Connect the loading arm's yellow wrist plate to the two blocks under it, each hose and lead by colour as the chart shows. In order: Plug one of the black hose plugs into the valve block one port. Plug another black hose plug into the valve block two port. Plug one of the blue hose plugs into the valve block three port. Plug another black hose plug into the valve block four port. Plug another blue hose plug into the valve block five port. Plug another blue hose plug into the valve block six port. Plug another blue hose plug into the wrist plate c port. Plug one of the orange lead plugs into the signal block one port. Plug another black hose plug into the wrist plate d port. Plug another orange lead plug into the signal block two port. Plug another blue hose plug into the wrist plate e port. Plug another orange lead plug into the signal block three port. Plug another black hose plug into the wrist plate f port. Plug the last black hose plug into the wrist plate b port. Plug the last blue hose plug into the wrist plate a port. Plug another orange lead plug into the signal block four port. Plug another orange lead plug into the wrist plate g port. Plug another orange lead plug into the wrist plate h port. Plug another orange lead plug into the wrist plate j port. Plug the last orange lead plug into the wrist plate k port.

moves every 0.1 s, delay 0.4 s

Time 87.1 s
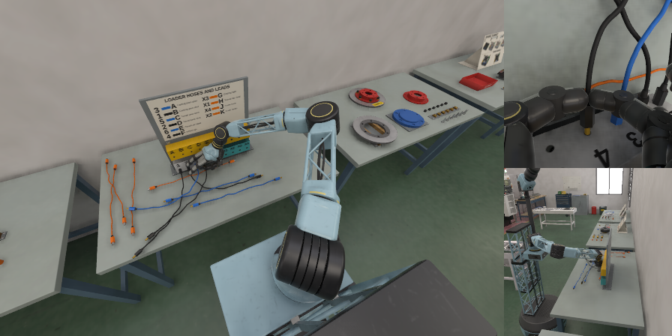C551 R430718427454587483421451463000t500488659i530595676m500510662r470594676e564615404

R499493501516502497500t500520485i500501500m500470477
R500495503508500496500t500522483m500468474
R500497505498497495500t500523482m500466473
R500498509494497496500
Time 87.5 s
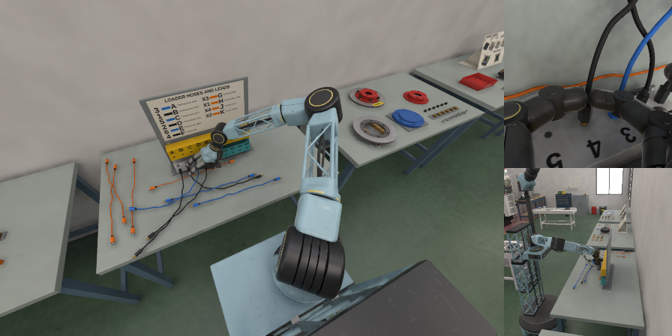C551 R430715427458591502418463457000t500487660i530593677m500510662r470593677e558597403

R497498510496498498500
R494498509
R493499511
R494498512
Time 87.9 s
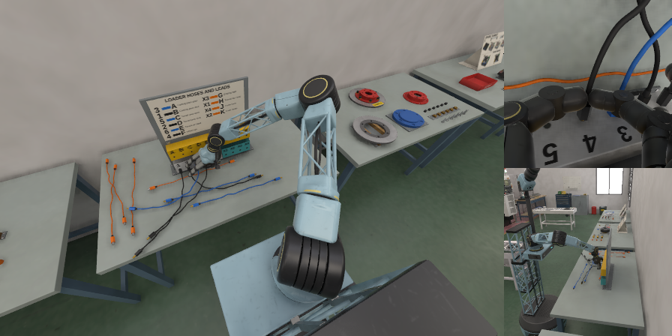C551 R431715428463593503417469455000t500488660i530594677m500510662r470594676e554594403

R497495509
R498495510
R499497510
R500498508
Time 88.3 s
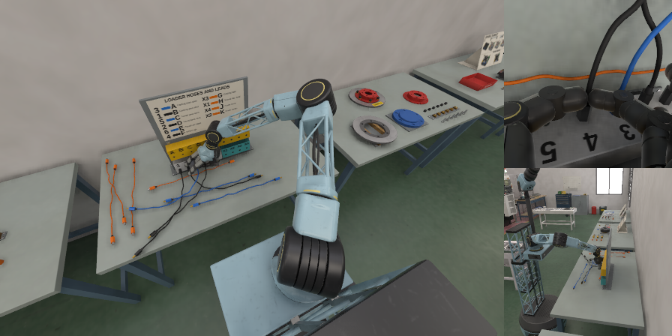C551 R429715430464593501417469455000t500487660i530594677m500510662r470595676e552596404

R499498504
R500498503
hold
hold
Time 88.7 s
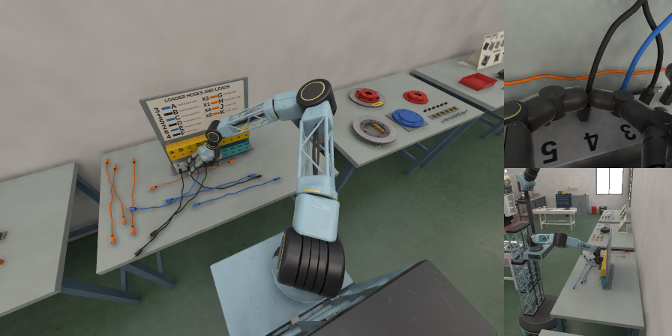C551 R430715430464593501417469454000t500487660i530594677m500510662r470595676e552596404

R500498502i500501499m500467473r500501500
R501498501t500515488i500509495m500476482r500509496
R500497500t500502495i500522487m500494493r500520489
Rt500493499i500522487m500507498r500517490
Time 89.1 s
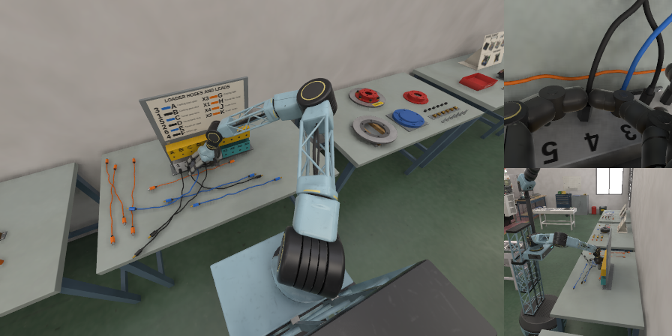C551 R430715430464593501417469454000t500487660i530594677m500510662r470595676e553595404

R501497499t500492498i500516489m500509498r500516489
R502495498i500512490m500509500r500514489
R502489493i500508493m500505501
R502482488500499499500t500499499m500501500
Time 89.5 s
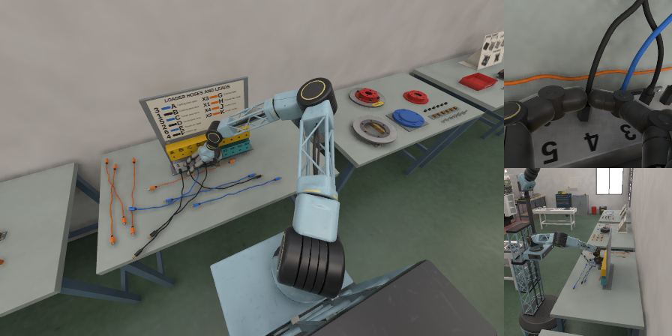C551 R430715429464593502417469455002t500485659i530612667m500511660r470610668e553594403

R501478476501490498500m500499500e505486495
R500479465502481497500e505494497
R499484462502474496500
R499491464503470495500
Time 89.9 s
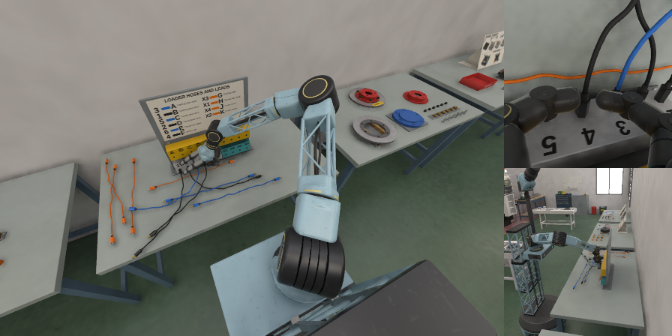C551 R430712428464593502417469454016t500479658i530623658m500519660r470623658e553592402

R498497466503468495500
R497499467503468496500e490507504
R497501468504468496500e489509505
R498502468505468497500e488507504
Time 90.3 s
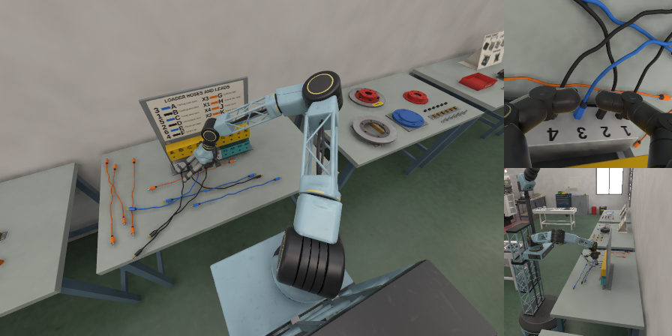C551 R431704414469595496432474431015t500479657i530624657m500518660r470624657e555588401

R498503468505468498500e486506504
R497503467505469498500e484502503
R497503466505470499500e484502503
R497503464505471499500e484500502
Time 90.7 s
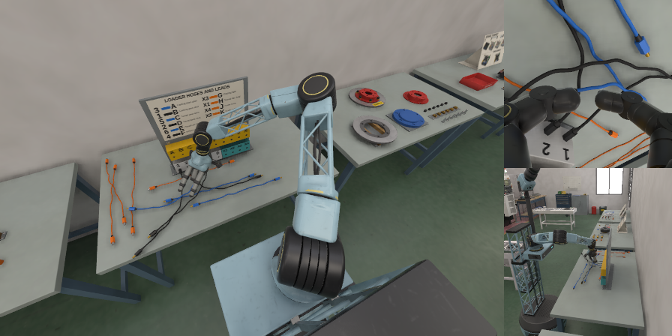C551 R430704399479597489475484405015t500479657i530624657m500518660r470624657e550590403

R498503466504476500500e486501502
R498503470503483500500
R499502481501491500500
hold
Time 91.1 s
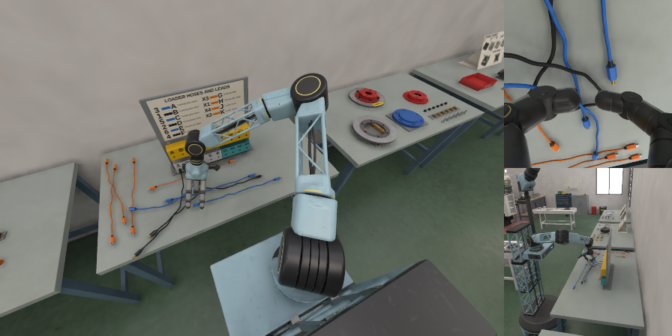C551 R429705386485598488514490401015t500479657i530624657m500518660r470624657e546591404

hold
hold
R500520500500500500500
R501539500500499500500e492524507
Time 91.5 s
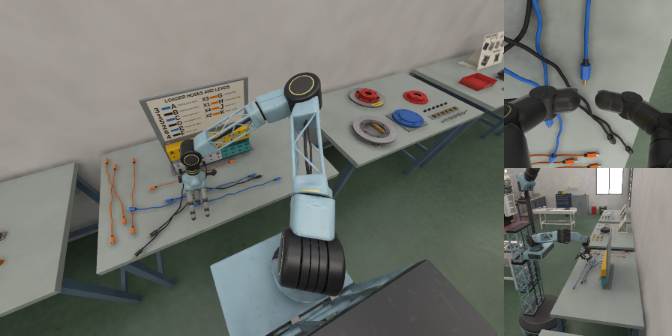C551 R428706376487599489535494407015t500480657i530624657m500518660r470624657e540591404

R501545500e492529508
R500537500e492524506
R501527500e494517504
R500519500t500501500m500499500e497513503
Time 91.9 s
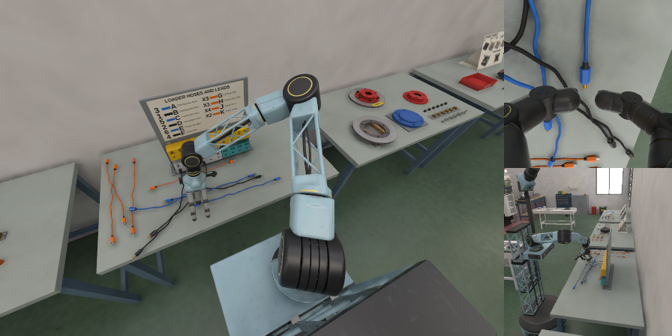C551 R428712376488599489535494407015t500480657i530624657m500518660r470624657e539592405

R500510500t500505500m500495500e497506501
R500505499e497501500
R500502500m500495500e499501500
Rt500504500m500495500
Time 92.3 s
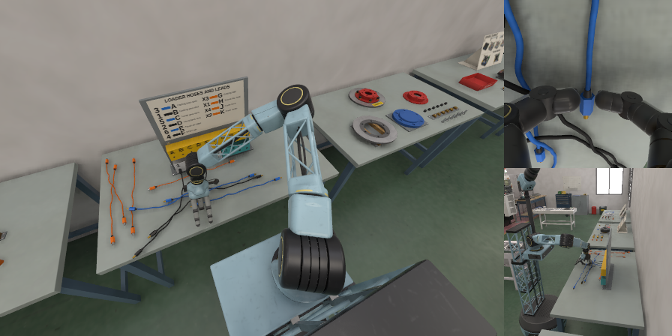C551 R429726376488599488536494407015t500480657i530624657m500518660r470624657e537602407

Rm500500501
Rt500502499i500500501m500494497r500499501
Rt500510494i500497503m500482489r500494505
Rt500516489i500493506m500472480r500493506
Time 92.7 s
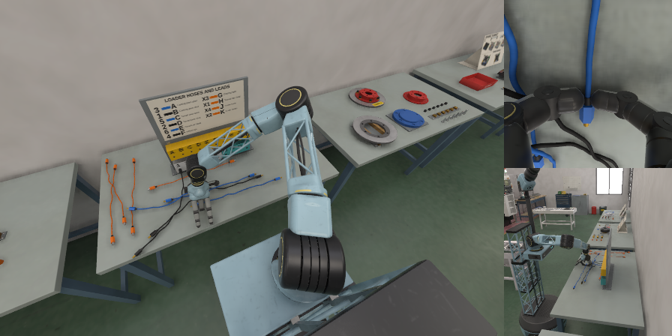C551 R428728376487599489536494407005t500484657i530624657m500513660r470624657e536604408

R500499499t500513492i500493506m500478486r500492506
R500497499t500511494i500492506m500482489r500492506
R501491501i500492506r500492506
R501482502500502500500t500512493i500492506m500481488r500492505
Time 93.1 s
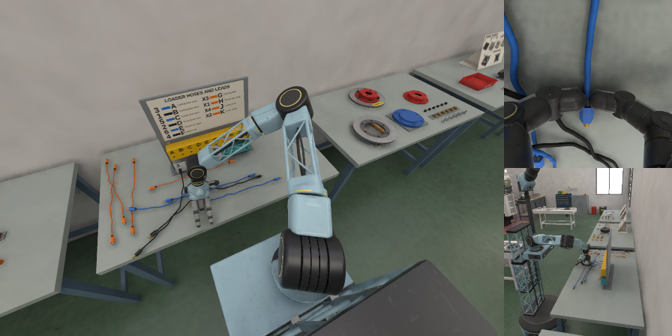C551 R428728376488599489536494407001t500485657i530623658m500510659r470621660e536604408

R502474507498508501500t500510494i500492505m500483490r500492505e514485496
R505469515496517503500t500508496i500492505m500486493r500492505e531487495
R508469523494526506500t500506497m500490495r500494503e542489493
R510474526494530507500t500504499i500499501m500493497r500501500e546492492
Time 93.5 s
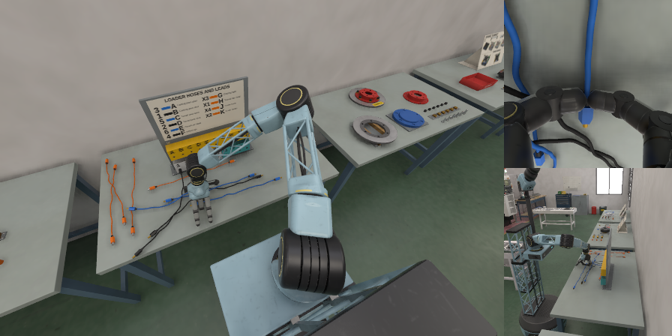C551 R429724376487599489535494406001t500486657i530612667m500510659r470611668e537601407

R511480528494531507500t500503499i500505497m500495498r500506496
R510484529495531507500i500508495r500510494
R511488529496532507500t500504498i500508494m500494497r500509494e531489489
R511491528496531506500i500507495r500507495e526491490
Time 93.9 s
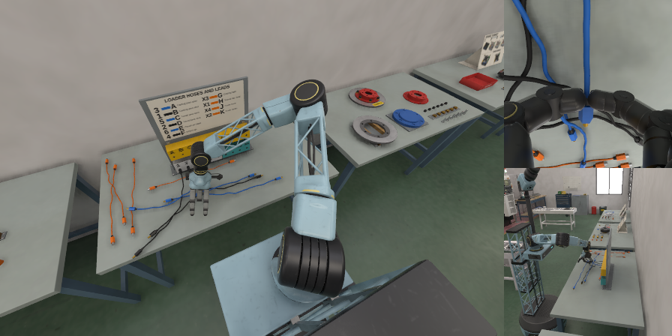C551 R431713383478597488508489401001t500485658i530605671m500510660r470603672e546597405

R511494530496531505500e521490491
R511496532496531504500e515490492
R512500532496531503500i500502499r500502499e512493494
R513504534496530502500e510497496
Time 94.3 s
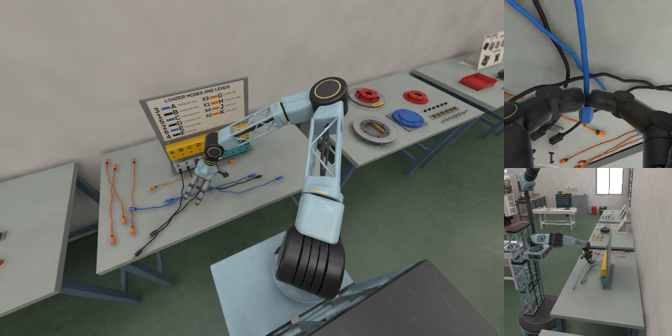C551 R435707395465594495464481408002t500485658i530613666m500510661r470613666e562593401

R514511536493526500500e506507500
R514521537488519497500i500502498e502522506
R508525536487511495500r500501499e495532511
R500522532491503496500
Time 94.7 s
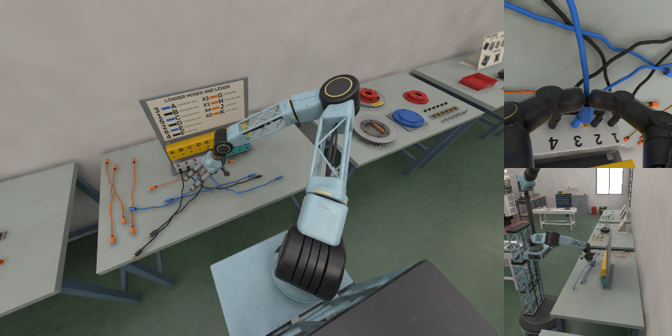C551 R440706409460592506429474435002t500485658i530618663m500510661r470617663e569589398

R496513523495500497500
R497505511t500505498m500493496r500499501
hold
Rt500505497i500503497m500492495r500497502
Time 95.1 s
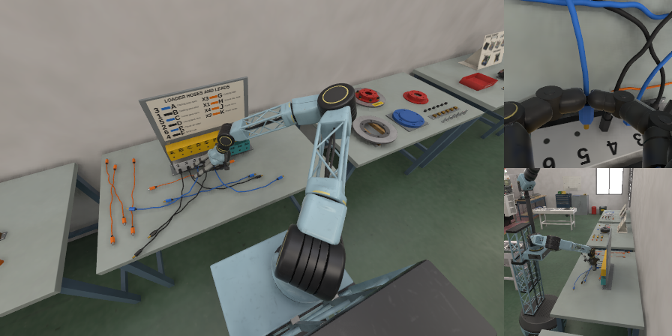C551 R444715425466594499415469458001t500486658i530616664m500510661r470618663e569601400

Rt500506497m500491495r500499500
R500500500498499502500i500503498m500490494r500499500
R499501501493499506500t500507496m500489493r500498501
R499502503490499508500
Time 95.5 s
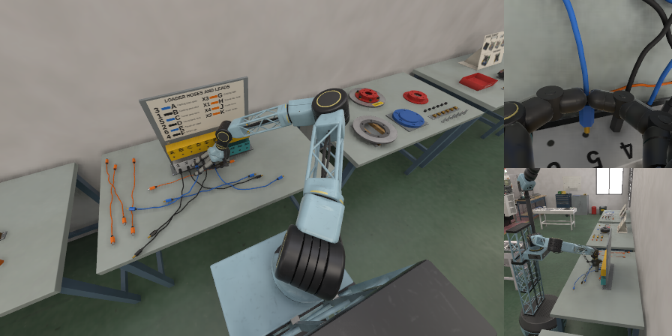C551 R443717428467594497414469459001t500486658i530616665m500510661r470617663e567603402

R499502505491499507500t500508496i500502498m500487493r500497502
R499501504494499505500
Rt500508495i500501499m500486492r500498502
Rt500509495m500485491r500498502
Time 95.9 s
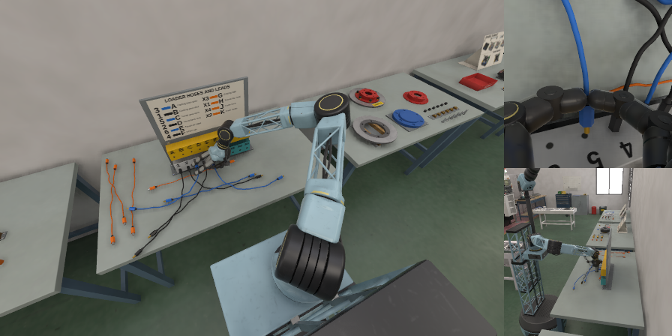C551 R443717428461592490417460460000t500486658i530616664m500510661r470614665e571610402

hold
Rt500510494i500503498m500483490r500497502
hold
Rt500511493i500502498m500482488r500498501
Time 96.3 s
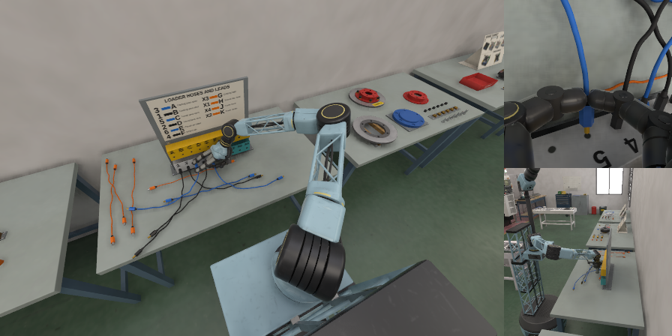C551 R442717429457589484419455462000t500486658i530613666m500510661r470613666e573616401

hold
R499500499t500512492i500499500m500481487r500498501
Rt500513492i500496503m500480487r500498501
Ri500493504m500479486r500498501
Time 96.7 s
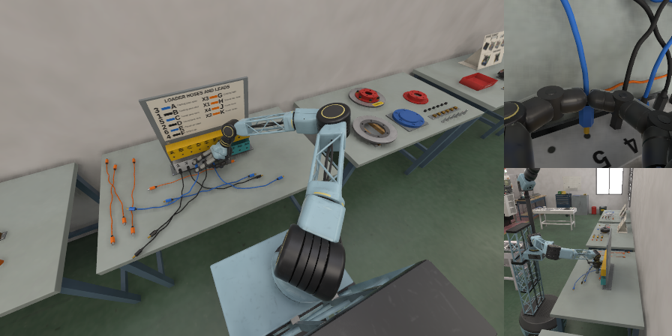C551 R442717429457589484419455462000t500486659i530615665m500509661r470610668e574616402

hold
Rt500514491i500495503m500478485r500498501
R499501501498500502500i500496502m500477484
R498501503497500505500t500515491i500496502r500498502
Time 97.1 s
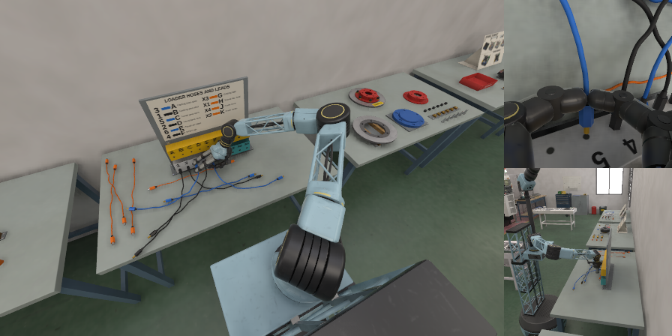C551 R442717429457589484419455462000t500486659i530613666m500509661r470608669e573616402

R498501504t500515490i500497502m500476483r500498502
R498500505
R497500505t500516489i500498501m500474482r500498501
R497500506e498506501
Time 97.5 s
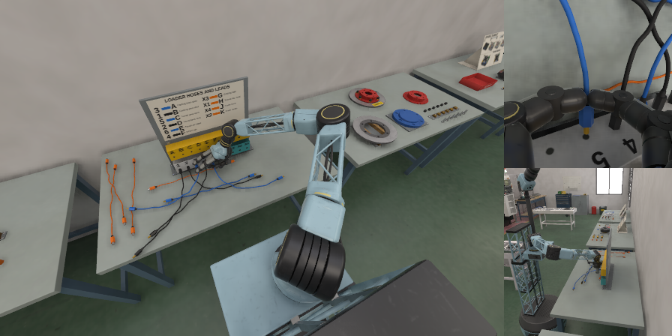C551 R442718429456588483420453463000t500487659i530606670m500509661r470606670e574617402

R498497504505501499500t500517488i500497501m500473480r500499500
R500493501511502497500t500518488i500498501r500498501
R500489501514503496500m500472479r500497501
R499489501515503497500
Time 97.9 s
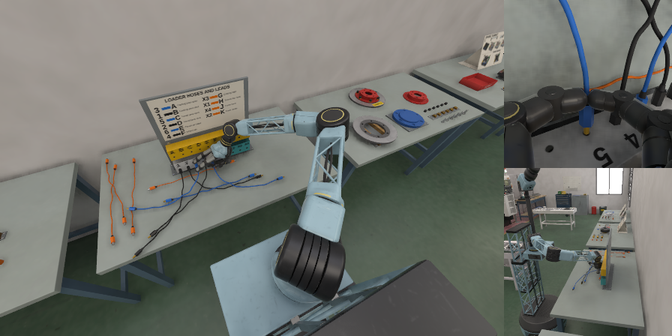C551 R441718432453587482421450463000t500487659i530603672m500510661r470604672e574621402

R498492501516502497500t500520486i500498501m500471477r500497501
R498494501515501497500e485461497
R499496503506499496500t500521485i500497502m500470476r500498501e488482500
R501497506496497495500e492502503
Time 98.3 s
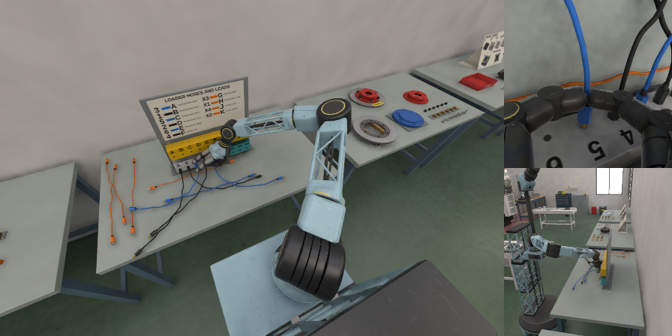C551 R441716432457590496418459459000t500486659i530601673m500509661r470601673e573612402

R499498509494497496500t500522483i500497502m500468475r500498501e493508504
R496498510
R494497510t500523483i500498501m500467474r500498501
R493498511
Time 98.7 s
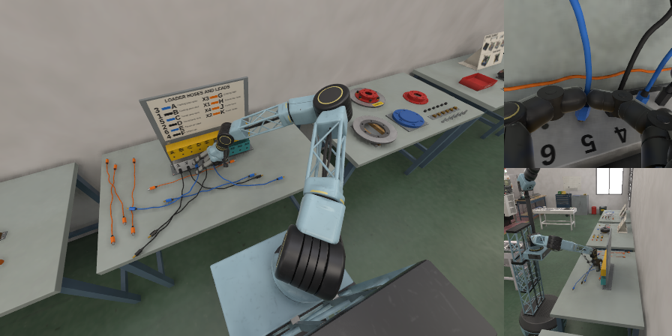C551 R441715432462592507416469455000t500486660i530599674m500509661r470599674e567599401

R494497511
R497494509i500498501m500467473r500498501
R498495510
R499498510
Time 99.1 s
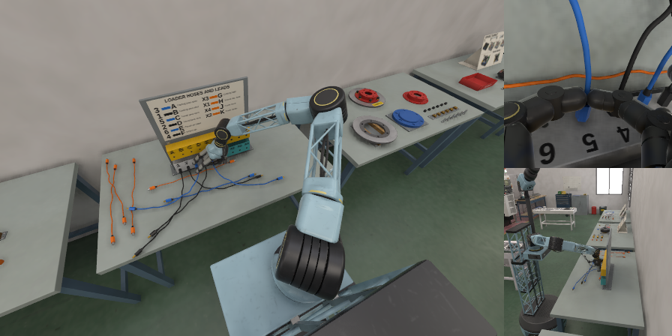C551 R440715434464593501416469455000t500486660i530596676m500509661r470597675e564601403

R499498507
R499498503
R500497503
hold
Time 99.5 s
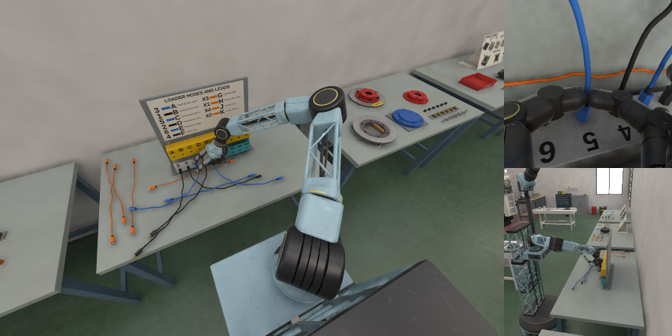C551 R440715435465594501416469455000t500486660i530595676m500509662r470595676e564601403

hold
R500498502t500522484i500502499m500469475r500502499
R500497501t500512490i500513493m500482486r500513494
Rt500499496i500517491m500500496r500520489
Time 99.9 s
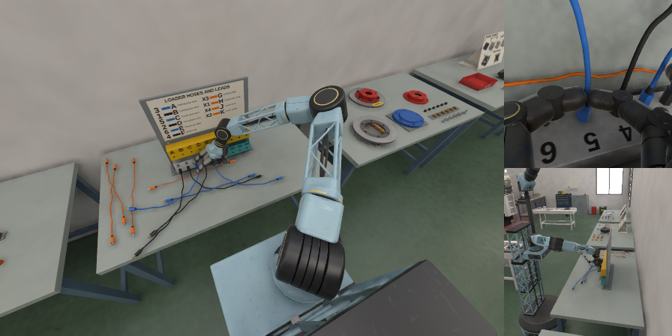C551 R440715434464593502417469454000t500486660i530595676m500509662r470595676e564601402

R501497500t500494498i500521487m500509499r500521487
R501497499t500493499i500517488m500510499r500515489
R501495498t500494499i500513490m500510500r500512490
R503489495t500497500i500508493m500504500e506495497
R510482492t500500499m500501500
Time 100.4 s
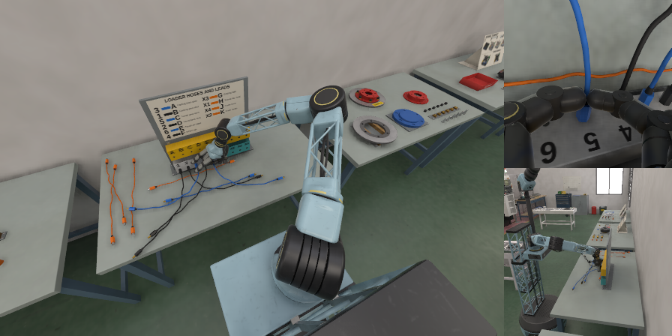C551 R440715434464593502417469454003t500484658i530611668m500511659r470613667e564600402

R525478485t500501500m500499500
R538478480499501500500i500504496
R543483481500509499500i500505496e532468477
R540491486500519497500e519462478
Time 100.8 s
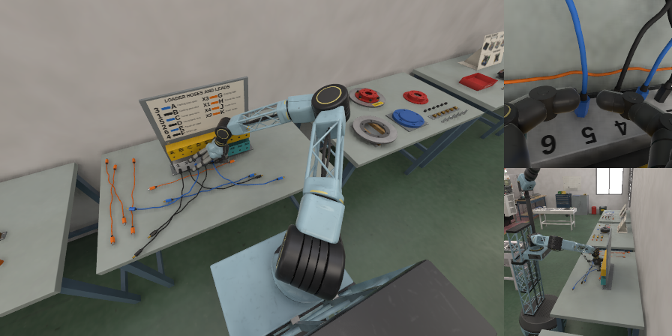C551 R442711432464593503417469454017t500479658i530622659m500519660r470624657e567597400

R531497491500524496500e501460483
R523499494500526495500i500501499e490463488
R520501496499527495500
R519502497499529495500
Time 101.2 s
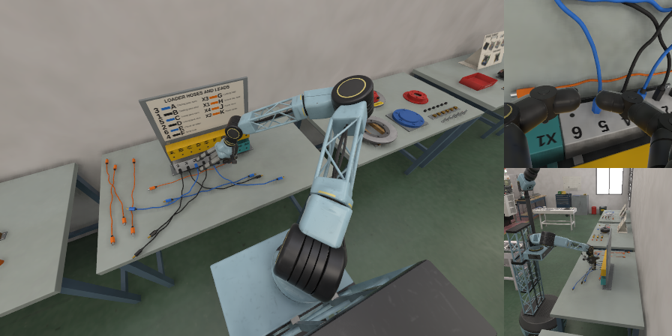C551 R456704426465594506412470462015t500480658i530623659m500518660r470625657e577588394

R518501498499530495500e482478495
R518501498498530495500e484485497
R519502498498530495500e485489499
R519502498497531495500e485490500
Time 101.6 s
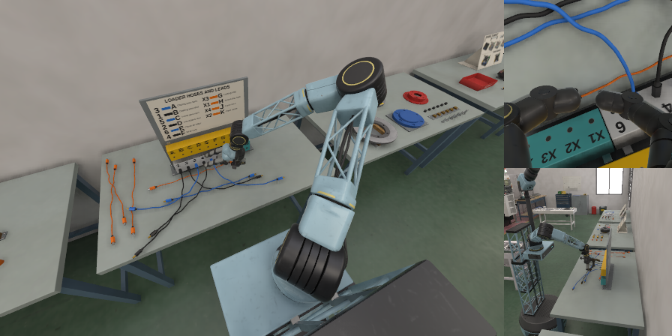C551 R467704424476595517403476499015t500480658i530625657m500518660r470625657e576573388

R518501497497531495500e486493501
R519501498496530495500e489495501
R520502498496530496500e492498501
R522503498496530497500
